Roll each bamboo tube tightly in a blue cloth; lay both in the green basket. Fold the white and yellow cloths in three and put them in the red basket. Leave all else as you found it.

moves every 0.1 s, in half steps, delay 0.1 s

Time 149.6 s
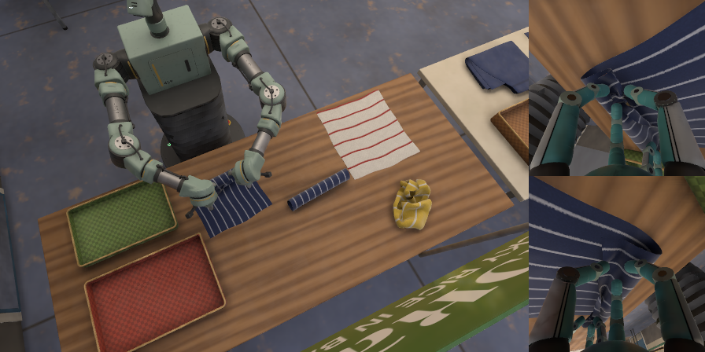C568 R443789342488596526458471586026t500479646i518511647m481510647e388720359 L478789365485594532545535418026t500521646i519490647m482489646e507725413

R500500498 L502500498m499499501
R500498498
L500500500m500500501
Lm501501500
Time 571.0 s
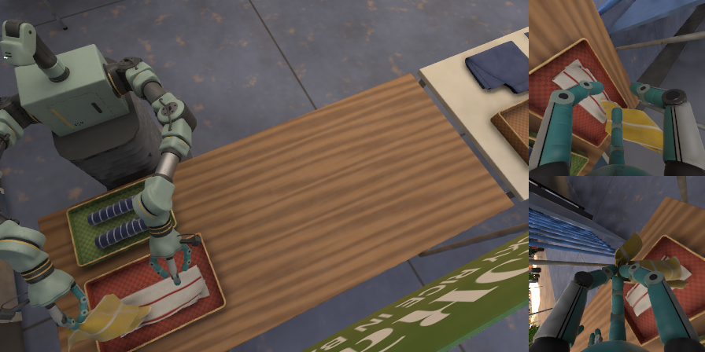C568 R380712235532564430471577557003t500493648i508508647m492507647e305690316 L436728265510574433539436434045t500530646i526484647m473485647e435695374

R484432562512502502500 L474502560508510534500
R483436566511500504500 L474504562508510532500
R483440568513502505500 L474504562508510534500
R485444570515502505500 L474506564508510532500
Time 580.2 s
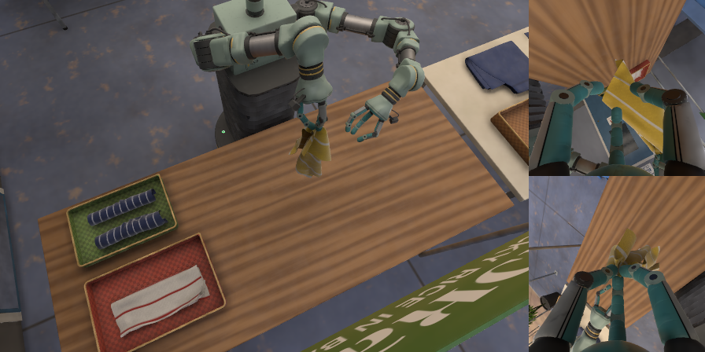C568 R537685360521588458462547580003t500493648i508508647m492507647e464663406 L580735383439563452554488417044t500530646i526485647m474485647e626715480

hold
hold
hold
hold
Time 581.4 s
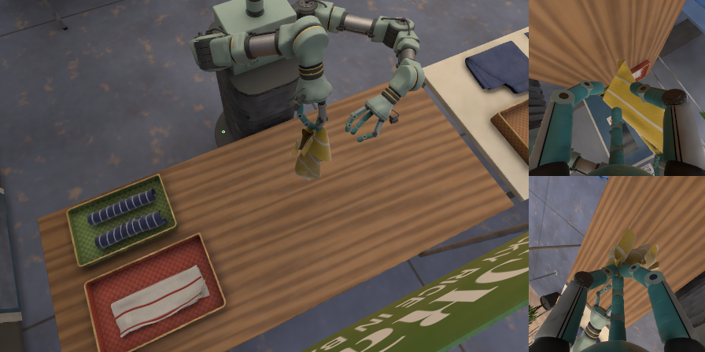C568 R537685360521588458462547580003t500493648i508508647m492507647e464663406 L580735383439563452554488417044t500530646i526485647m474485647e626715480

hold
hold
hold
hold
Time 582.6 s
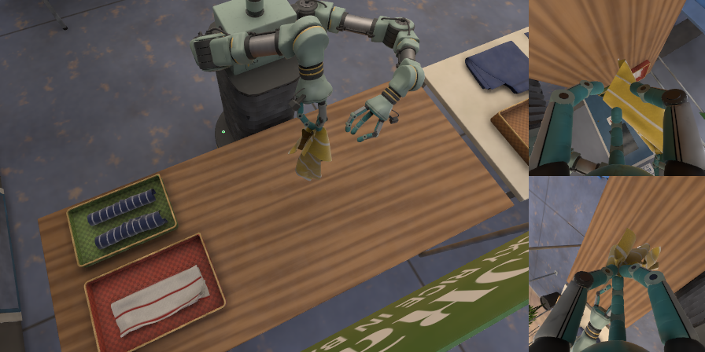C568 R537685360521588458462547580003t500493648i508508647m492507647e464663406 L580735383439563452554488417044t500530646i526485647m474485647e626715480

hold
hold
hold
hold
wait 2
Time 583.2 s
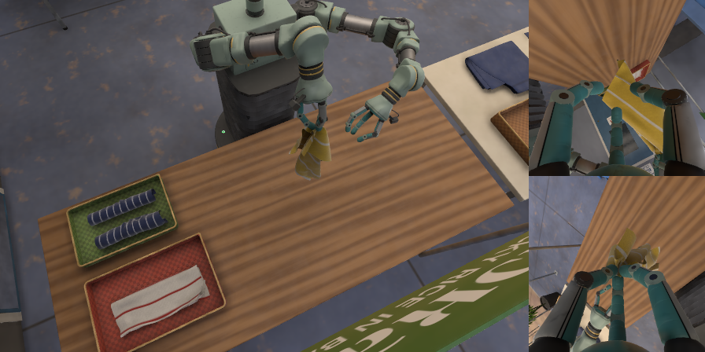C568 R537685360521588458462547580003t500493648i508508647m492507647e464663406 L580735383439563452554488417044t500530646i526485647m474485647e626715480

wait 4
R498502500500506498500 L495500503500496500500t500504500i503498500m496498500
R500506498501510496500 L493502505500490502500
R503512494501518494500 L492506509500484502500
R507516495503524493500 L490508510500480502500
R507520493504528491500 L488510512499476504500
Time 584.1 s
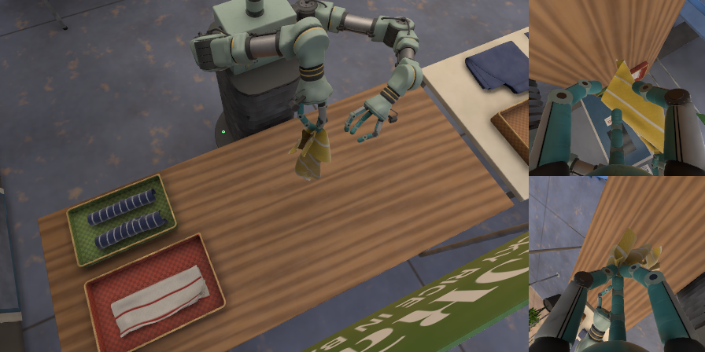C568 R537686360520588457466547581003t500493648i508508647m492507647e464663406 L580736384441563449557489419051t500534646i529484647m471483647e626715481

R510522492504530489500 L486514512501474504500
R510522490504532489500 L484514511501472504500
R510524490504534489500 L482516509501470504500
R510524490504534489500 L480514508501470504500
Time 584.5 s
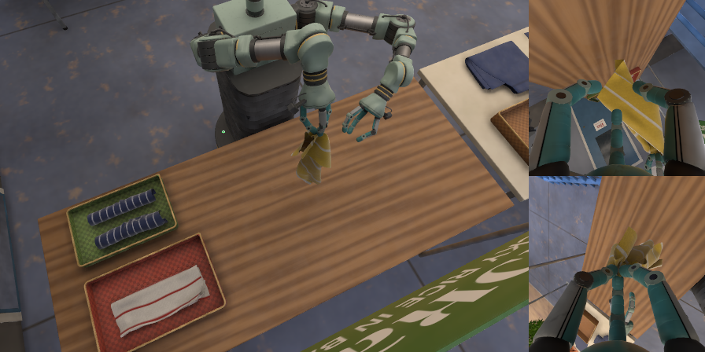C568 R539689358518588456482547587003t500493648i508508647m492507647e466663406 L578738385447562442568490427052t500534646i529483647m470483647e628716486

R510524490504534489500 L480514508499470504500
R510522490504534489500 L480514508499472504500
R510522490504532489500 L478516506499472504500
R510522490504532489500 L477516506501472506500
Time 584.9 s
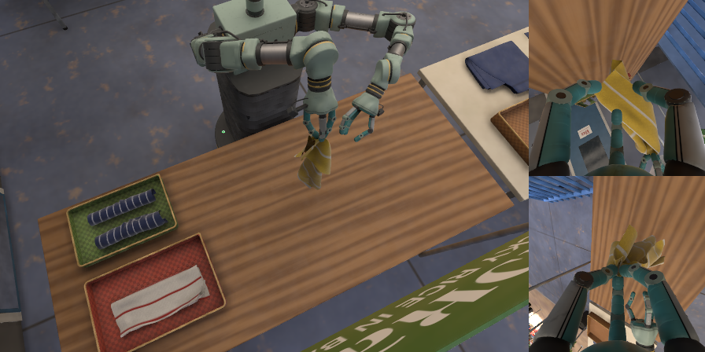C568 R541693356515588456501545589003t500493648i509508647m492507647e470665406 L576741386456561434579492439052t500534646i529483647m470483647e629716489

R510524490504532489500 L475516503501470506500
R510524490504534489500 L471516503501470506500
R510524490504534489500 L467514500499470504500
R510524490502534488500 L465516500499470504500
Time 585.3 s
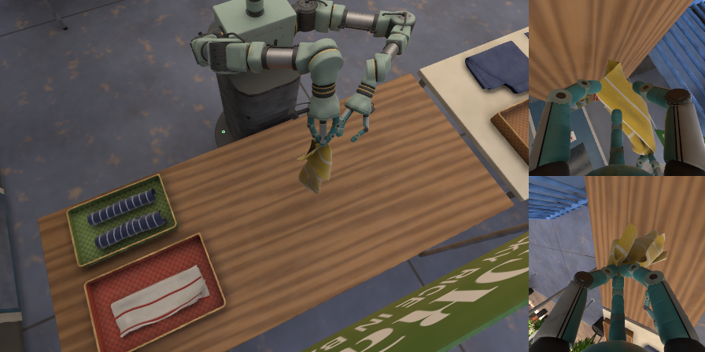C568 R543697354512589455519542589003t500493648i509507647m492507647e473666406 L573744386465560428588495452052t500534646i529483647m470483647e629716489

R510524490502534488500 L462516497501470504500
R510522490502534488500e533514506 L460518496501470504500
R510522490505532487500e536514505 L458516494501472504500e483500452
R510520490504530489500e536516505 L458516494499474504500e481500450
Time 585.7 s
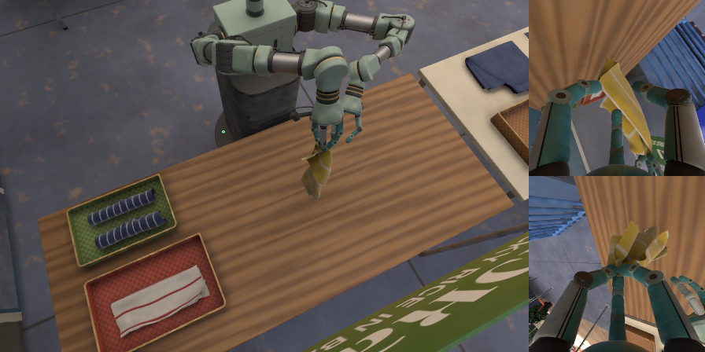C568 R545701353509589455538539584003t500493648i509507647m492507647e477668406 L568747385475559423594497467052t500534646i529483647m470483647e628716484

R508518491504528491500e533522498 L463514493499476504500
R507514493503522493500e530528493 L469510494499480504500
R505512497501518494500 L474508495499484504500
L482504499500490502500
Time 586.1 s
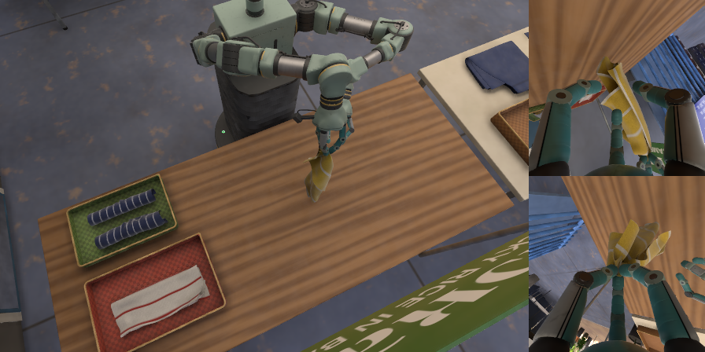C568 R547705351507589456553534578003t500493648i509507647m492507647e481670407 L563749384484559421598499480052t500534646i529483647m470483647e625716477

R498502500
R496498501500502498500
L496496501
hold
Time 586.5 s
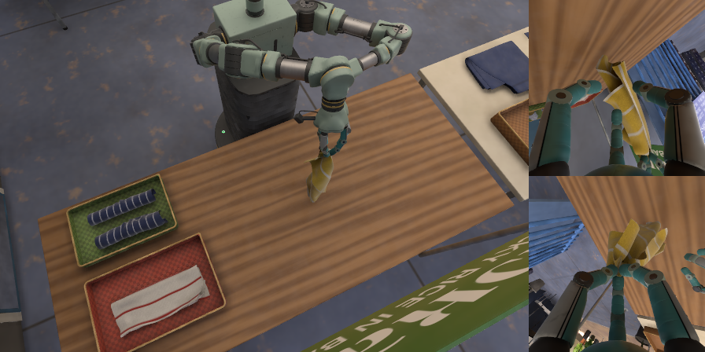C568 R548706350506589455557533575003t500493648i509507647m492507647e482671406 L561750384487559420599500484052t500534646i529483647m470483647e624717474

hold
hold
hold
L498498502
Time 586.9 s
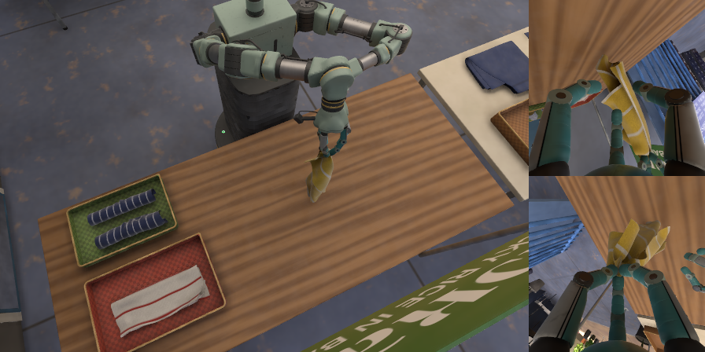C568 R548706350507589456557533575003t500493648i509507647m492507647e482671406 L561750384487559420599500484052t500534646i529483647m470483647e624716474

hold
hold
hold
L498498502
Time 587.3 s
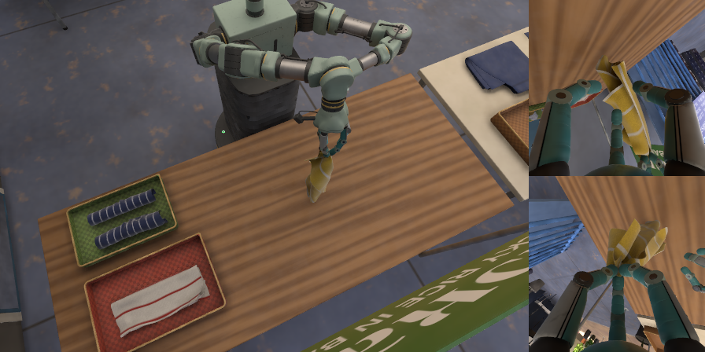C568 R548706350507589456557533575003t500493648i509507647m492507647e482671406 L561750384487559420599500484052t500534646i529483647m470483647e624717474

hold
hold
hold
hold
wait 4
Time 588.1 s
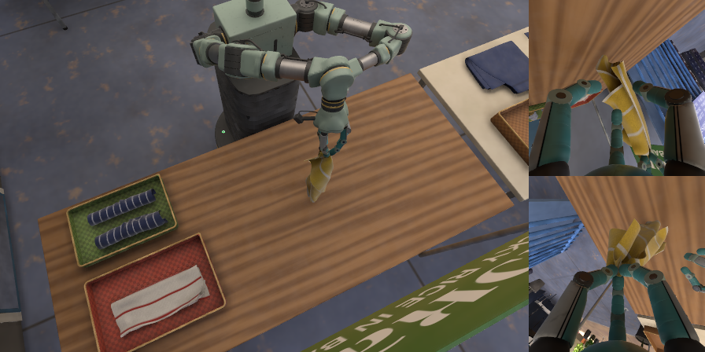C568 R548706350507589456557533575003t500493648i509507647m492507647e482671406 L561750384487559420599500484052t500534646i529483647m470483647e624717474

hold
hold
hold
hold
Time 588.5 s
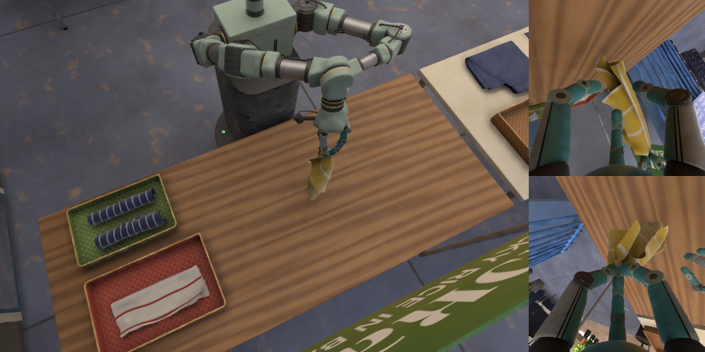C568 R548706350507589456557533575003t500493648i509507647m492507647e482671406 L561750384487559420599500484052t500534646i529483647m470483647e624717474

hold
hold
hold
hold
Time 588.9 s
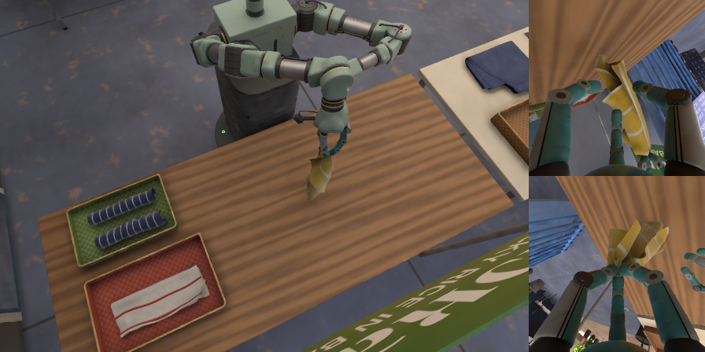C568 R548706350507589456557533575003t500493648i509507647m492507647e482671406 L561750384487559420599500484052t500534646i529483647m470483647e624717474

hold
hold
hold
hold
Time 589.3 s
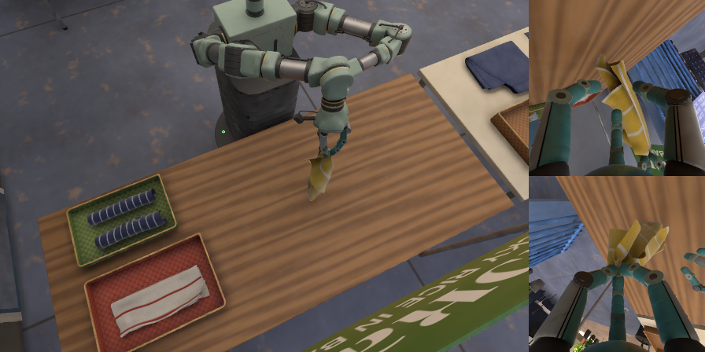C568 R548706350507589456557533575003t500493648i509507647m492507647e482671406 L561750384487559420599500484052t500534646i529483647m470483647e624717474

hold
hold
hold
hold
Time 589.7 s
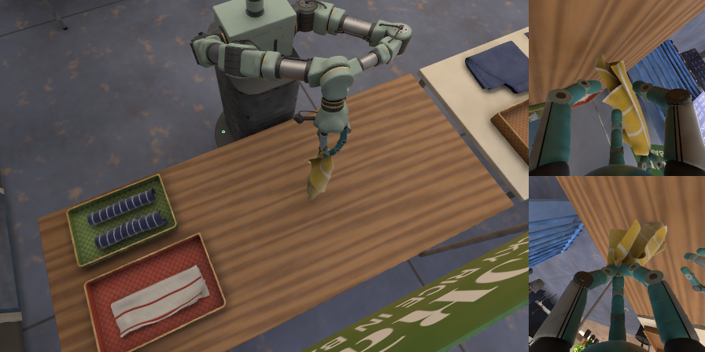C568 R548706350507589456557533575003t500493648i509507647m492507647e482671406 L561750384487559420599500484052t500534646i529483647m470483647e624717474

hold
hold
hold
hold
hold
